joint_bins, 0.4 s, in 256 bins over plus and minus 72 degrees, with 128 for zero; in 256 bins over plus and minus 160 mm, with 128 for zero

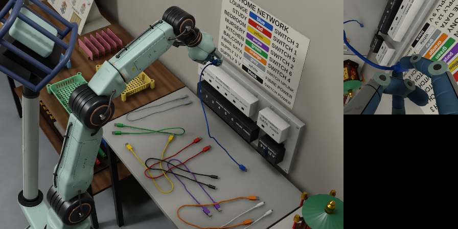R joints -5 1 57 -4 75 4, 545 25 501, 57 -1 -82, 82 0 57, 20, tips 0 29 102, 11 0 143, -13 1 144. Torso joints 114. Base. Camera -269 -919 1465, 40 59 -70, 83 -56 1

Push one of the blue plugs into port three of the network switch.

125 123 111 125 133 129 32 128 128 128 128 128 128 128 128 128 128 128 128 128
